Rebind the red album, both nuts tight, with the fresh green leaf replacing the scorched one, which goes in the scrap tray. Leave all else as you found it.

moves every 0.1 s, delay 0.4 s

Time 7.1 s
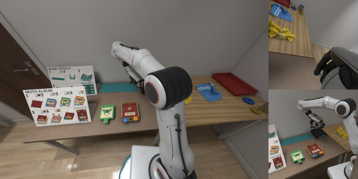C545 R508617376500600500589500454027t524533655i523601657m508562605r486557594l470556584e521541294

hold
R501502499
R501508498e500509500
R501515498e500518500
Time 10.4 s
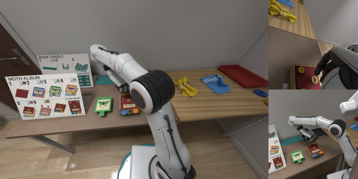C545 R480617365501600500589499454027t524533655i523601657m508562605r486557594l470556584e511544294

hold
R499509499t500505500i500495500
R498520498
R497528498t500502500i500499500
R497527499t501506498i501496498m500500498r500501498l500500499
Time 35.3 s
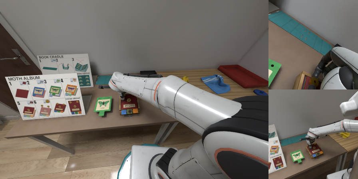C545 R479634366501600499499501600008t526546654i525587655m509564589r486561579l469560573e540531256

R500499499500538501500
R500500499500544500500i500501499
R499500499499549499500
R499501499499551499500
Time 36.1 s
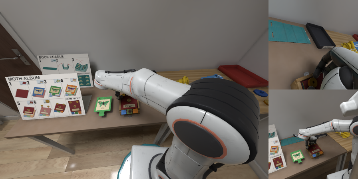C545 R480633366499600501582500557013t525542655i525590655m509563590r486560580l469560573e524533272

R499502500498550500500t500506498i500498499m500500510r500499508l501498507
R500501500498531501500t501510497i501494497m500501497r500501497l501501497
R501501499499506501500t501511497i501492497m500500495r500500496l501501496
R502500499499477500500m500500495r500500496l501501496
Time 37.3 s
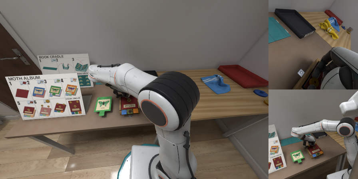C545 R479634366500600499588500547007t525546654i525587655m509562594r486558583l470558575e521535276

R503499500501460501500
R502499500501463501500t500508497i501495498m500501499r499501499
R502499501501475502500t500503499i500498499r500501500
R503498501501490502500t500499500i500499500m500499500r500499500
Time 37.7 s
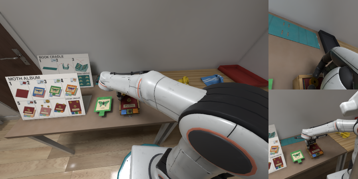C545 R479634366502600499533500594008t525546654i525587655m509563590r486560580l469559573e535531261

R502499500501497501500t500498500i500501500m500499501r500499500
R502499500t499498500i500502500
hold
hold
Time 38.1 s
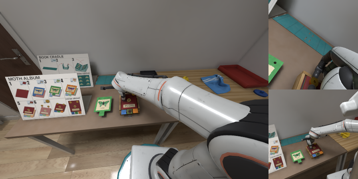C545 R479634367501600500496500600009t526545654i525588655m509564589r486560580l469559572e540531255

R501500499500515501500t500499500
R501500499500530501500
R500500500500536500500t500499500m500499503r500499503l500499502
R499500500500540500500i500501500m500499508r500499506l501498505
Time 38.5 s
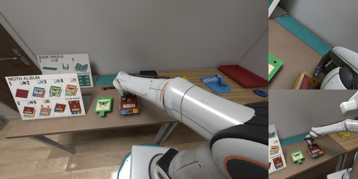C545 R480634367501600500495500600012t525543654i525590655m509563590r486559580l469559572e541531255

R499500499500546500500i499501501m500499508r500498505l500499504
R499500499499550499500r500499503l500500503
R499501499498552499500r500500503l500500502
R499501500498552499500t500501500
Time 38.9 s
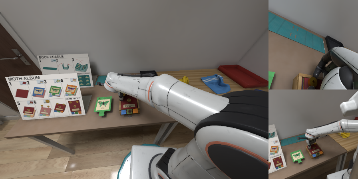C545 R480634366499600501546500589013t525542654i525590655m509562594r486558583l469558575e534531263

R499501500498554500500t499501500m500500505r500500505l501498505
R499502500498555500500m499500507r500500506l501498506
R499502499498555500500t500504499i500497499m499500504r500500504l501498504
R499501500499540500500t501507498i501494498m500501498r500501498l501500499
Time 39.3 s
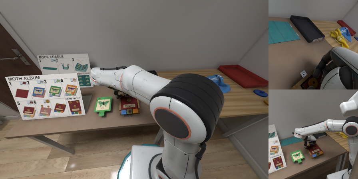C545 R480633366500600501595500531014t525541654i525591656m509562599r486558587l469558578e518536279

R500501500499518500500t502511496i502490496m500500495r500500496l501501496
R502500499499491501500t501509497m500500495r500500496
R503499499499464501500t501509497i501493497m500500496r500500496l501501496
R503498499500448500500m500500496r500500496
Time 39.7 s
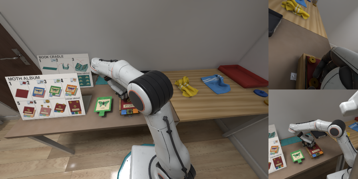C545 R479634366501600501591500458010t524544654i525589656m509561603r486558592l470555583e509546295

R502498499500444499500i501494498m500500496r500501496l500501497
R502498499501445499500m500500496r499501496l500501497
R503498499501447500500m500500496r499501496l500501497
R503498500501448500500m500501496r499501496l500501497
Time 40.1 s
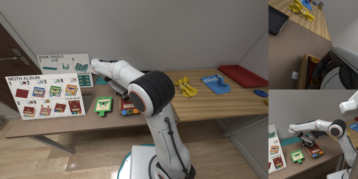C545 R479634366500600500600500498007t525545654i525586654m509562597r486558586l470557578e512541287

R503498500501449501500t500508497i501496498
R503498500501451501500m500502498r500502498l500501498
R503498500501457501500i500497499
R503499500501462501500t499507498m500501499r500502499
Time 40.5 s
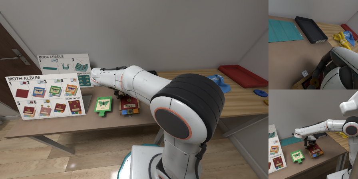C545 R479634366501600499571500571007t525545654i526585655m509562591r486559582l469558574e526533270

R504498501501469501500t499504498i500498499r500501500
R504498501502482502500t500501500i501499500m500499500r500499500
R503499501501499502500t500499500i501500500l500500501
R503500500500518501500t499498500i500501500
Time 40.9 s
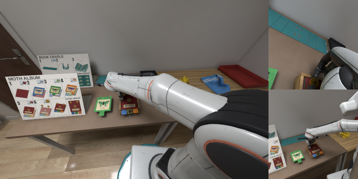C545 R479634366502600499512501599008t526545654i525586655m509564589r486560580l469559572e539531258

R502500499501531501500t499498499i500502499
R501499499501537501500
R500499499500543500500t499499500i500501500
R499500499499548500500
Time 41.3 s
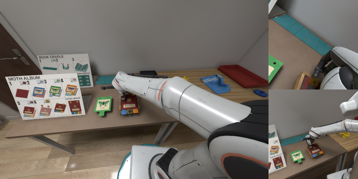C545 R480634367501600499508501600011t527543654i526587656m509563589r486560580l468559573e539531257

R498501499499551500500
R499501499499551499500
R499501499498553499500
R499501500498554500500t499502500i499500501m500499516r500498514l502496512
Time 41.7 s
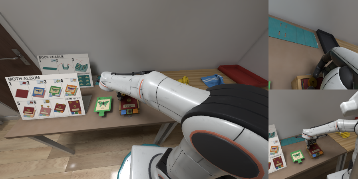C545 R480633366499600501566500575014t526541654i526589655m509563589r486559580l468559573e529532268

R499502500498555500500t499503500
R499502500498552500500t500507499i500497500m500500510r500499508l501498507
R499501500498535501500t501509497i501494497m500501497r500501497l500501497
R501500500499511501500t501511496i501492496m500500495r500500496l501501496
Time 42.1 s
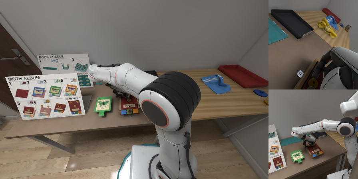C545 R479633366500600502600500504013t525541654i526589656m509562593r486558583l469558576e514539285

R502499499499482500500m500500495r500500496l501501496
R502499499499457500500t501510497i501493497m500500496r500501496l501501497
R503498499500446500500m500500496r500501496l500501497
R503498499501444500500m500500496r500501496l500501497
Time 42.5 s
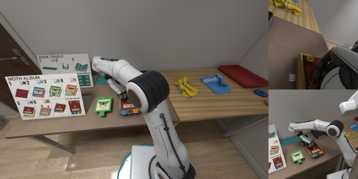C545 R479634366500600501589500455008t524545654i525587655m509562600r486558589l470556580e509546296

R503498500501445500500m500500496r499501496l500501497
R503498500501447500500m500500496r499501496l500501497
R503498500501448500500i501494498m500501496l500501497
R503498501501449500500r500502498
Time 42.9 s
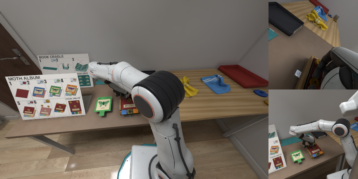C545 R479634366500600500597500525007t525545654i525586655m509562595r486558584l470558577e516537281

R503498501501453500500
R503498501501459501500t500509497m500501499r500502499
R503499500501462501500t499508497i501495498
R503499501501472501500t499504499i500498499
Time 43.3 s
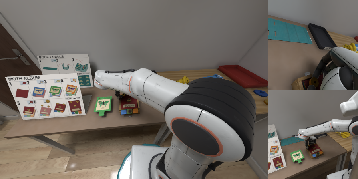C545 R479634367501600499550500586008t525545654i525586655m509563590r486560580l469559573e532531265

R503498501501487502500t500499500i500499500m500499501r500499500
R502499500501505502500i500501500
R502499499501523501500t500498500i500501500
R501499499500533501500t500498500i500502500
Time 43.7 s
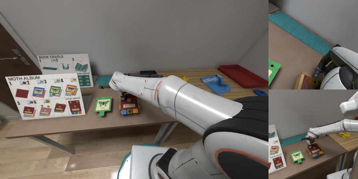C545 R480634367502600499499501600009t526545654i525587656m509564589r486561580l469559572e540531256

R500499499500538500500
R499500499500545500500
R498501499500549500500t500500499
R499501499499550499500
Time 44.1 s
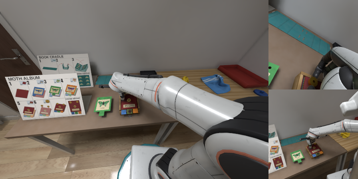C545 R480634367500600500525500597012t526542655i525588656m509563590r486560580l469559572e538531259

R499501499498553499500
R499501500498554500500
R499502500498555500500t499501501i500498501m500499516r500497514l501496512
R499502500498554500500t499503500i500498500m500499515r500497513
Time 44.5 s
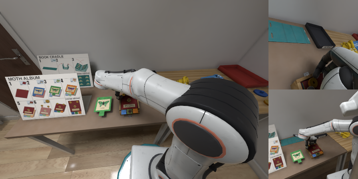C545 R480633366499600502582500557013t526541654i525589656m509563590r486560580l469559572e524533273

R499502500498548501500t500507498i501496498m500500508r500499507l501499506
R500501500498528501500t500510496i501493496m500500496r500501496l501501497
R501500499498503501500t501510496i501492496r500500496
R501499499499474500500t501510497i501492497m500500495r500500496l501501497
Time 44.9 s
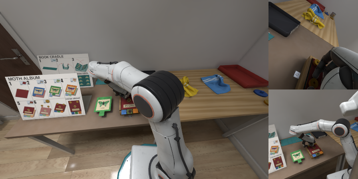C545 R479633366501600502597500477011t525542655i525588657m509561603r486557591l470555582e510543291

R502498498500453500500m500500496r500501496l501501497
R502498498500445500500m500500496l500501497
R502498499500445500500m500500496r499501496l500501497
R502498500501446500500t500509497i501494498m500500496r499501496l500501497
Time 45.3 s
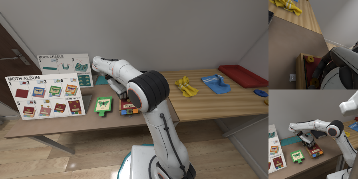C545 R479634366501600500595499470007t525545653i525586655m509561598r486557588l470556579e509545293

R503498500501447500500t500508497m500501496r499501496l500501497
R503498500501448500500i501495498r500501497
R503499500501450501500t500507497i501496498m500502498r500502498l500501498
R503499500501455501500t499507498m500502498
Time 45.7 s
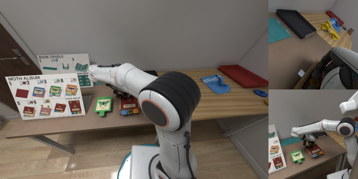C545 R479634366500600499587500549007t525545654i525585655m509561593r486559583l470558575e521535276

R503498500501460501500t499506498i500497499
R503499500501465501500t499505499i500497499
R503499500501477501500t499502499i500499499m500499501
R503498501501490502500t500499500i501500500
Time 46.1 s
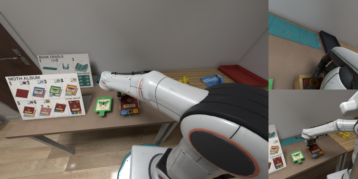C545 R479634367501600499531501595009t526544654i526586655m509564589r486560580l469559572e536531261

Ri500501500
Rt500498500i500501500
Rt499498500i499502500
hold
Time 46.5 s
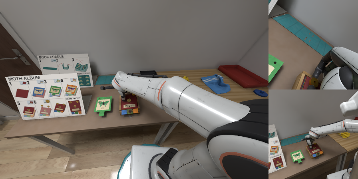C545 R479634367501600499496501600010t527543654i525587656m509563590r486561579l469559572e540531255

R501500499500501500500
R501500499500513500500
R500500499500527500500i500501500m500500501r500499501l500500501
R500499499500535500500t499501500i500502500m500499507r500499502l500499502
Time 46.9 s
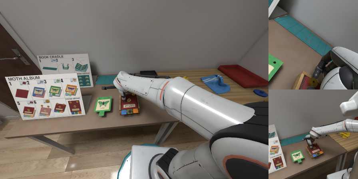C545 R480634367500600500495500600014t526541654i525589656m509563590r486561579l469559572e541531255

R500499499500541500500i500502500m500499508r500497509l501497508
R499500499500547500500m500500509r500497507l501498505
R499501499499550499500m500500507r500499504
R499501499499552499500r500500503l500500502
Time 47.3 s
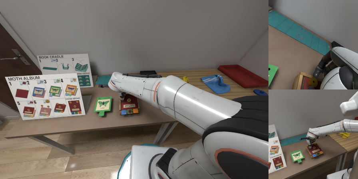C545 R480634367499600500529500596014t526541654i525590656m509563592r486560581l469559573e537531259

R499501499499552499500t500501500r500500503
R499501499498554500500l500500502
R499502500498554500500i500496501m499500503r500500505l501499505
R499501500498555500500t500503499i500498500m499500502r500500503l501499504
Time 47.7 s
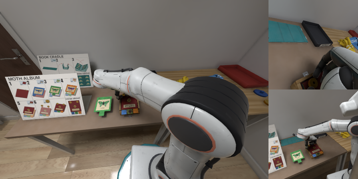C545 R480633366499600501586500551014t525541655i525591656m509562602r486557588l469557579e523534274

R500501500498543501500t500507498i500495498m500500498r500501499l501500500
R501501500499521501500t501512496i502492496m500500495r500500496l501501496
R501500499499494500500i502491496r500500496
R502500498499466500500t501510497m500500495r500500496l501501497
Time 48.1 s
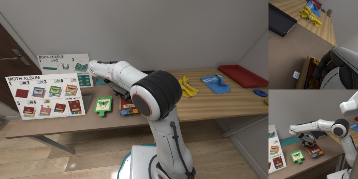C545 R479633366501600501596500471012t525542655i525589657m509562604r486557593l470556584e510544292

R502499499500450500500m500500496r500500496l501501497
R502498499500445500500m500500496r500501496l500501497
R503498499500444499500m500500496r499501496l500501497
R503498499501446500500m500500496r499501496l500501497
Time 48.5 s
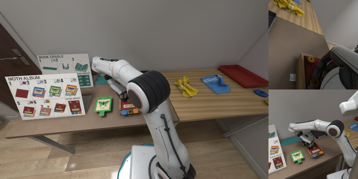C545 R479634366500600500597500476007t525545654i526586655m509562599r486557588l470557580e510544292

R503499500501448500500i500495498m500500496r499501496l500501497
R504499500501449500500m500501497r500501497l500501497
R504498500501451501500t500509497i500495499m500501497r500502498
R504499500501457501500i501496499m500502498r500502498
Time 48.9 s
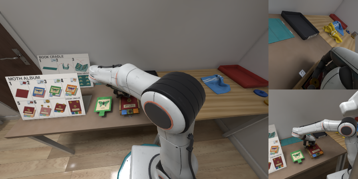C545 R479634366501600499584500555007t525545654i526585655m509562593r486558583l470558576e522534275

R504499500501461501500t499508497l500500499
R504499501501468501500t499505498i500497499
R504499501501482502500t500501500i500499500m500499501r500499500l500500501
R503499500501498502500t500499500i499500500r500499501
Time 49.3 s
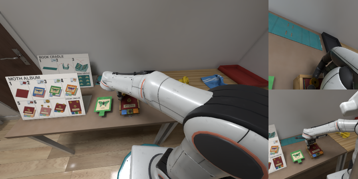C545 R479634367501600499526501597008t526545654i525586655m509563589r486560580l469560573e537531260

R503500500501516501500t499498500i500501500
R502500499501530501500t499498500i500502500l501500500
R501499499501537501500t499498500
R500500499500542500500
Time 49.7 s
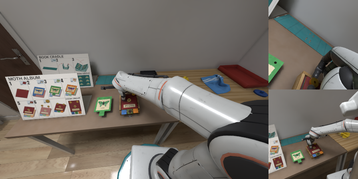C545 R479633367501600500498500600010t527544655i525587656m509563590r486559580l468560573e540531255

R499500499499547500500i500501499
R499501499499550500500
R499501499499551499500
R499501499498553499500
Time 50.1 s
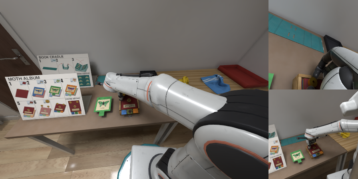C545 R480633366499600501549500587013t526541655i525589656m509563590r486559580l469560573e533531263

R499501499498555500500t499502500i500500502m500499511r500498510l501496509
R499501500498555500500t499503499i500501501m500499516r500498513l501496512
R499502500498554501500t499506499i500498500m500500511r500499509l501498508
R500502500498536501500t500509497i500494497m500501500r500501499l501501499
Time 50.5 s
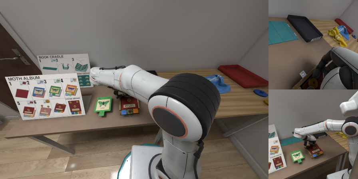C545 R480633366500600502596500527014t526541655i525589655m509563590r486559580l469560573e517537280

Rt501511496i501491496m500500495r500500496
R501499499499484500500m500500495r500500496l501501496
R502499499500460500500t501510497i501493498m500500496r500500496l501501497
R503498498500448500500m500500496r500501496l500501497
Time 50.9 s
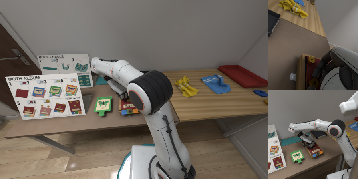C545 R479633366500600501590500456009t524544654i525588655m509562603r486558591l470556582e509546296

R503498498500445500500m500500496r500501496l500501497
R503499498500445500500m500500496r499501496l500501497
R503499498501447500500t497508497i500497499m500500496r499501496l500501497
R503498497501447500500t496506498i500499499m500501496l500501497
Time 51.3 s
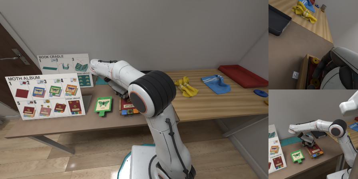C545 R479634366500600500600500501007t527545654i525585655m509562596r486558586l470557578e513540287

R505498497501448500500t496503499i500501500r500502498
R506499497501452501500t494501499i500502500m500502498
R505499498502459502500t495502499i500502501m500501501r500501500
R504499499501462502500m500500502r500500501l501499501
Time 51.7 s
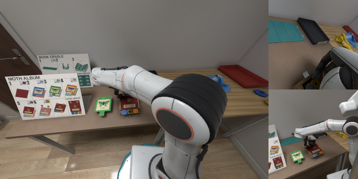C545 R479634367501600499568500573004t531547654i526584655m509562591r486559581l469559574e527532270

R503498501501471501500t499502499m500499501l500500501
R503498502502485501500t503500500i500498499m500500499r500500499l500501500
R501499500501503502500t503499500i500499499r500500499l500501499
R501499499500521502500t502499500i500500499
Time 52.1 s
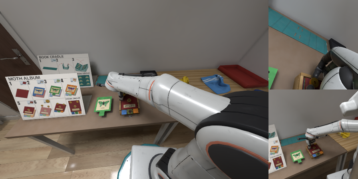C545 R480634366501600499509501600010t527544655i525587656m509564591r486560581l469559573e539531257

R500499499500532501500t501498500i500502500
R500499499501538500500t501498500i500502500
R500500499500544500500i500502500
R499500499499549499500t500499500i500501500
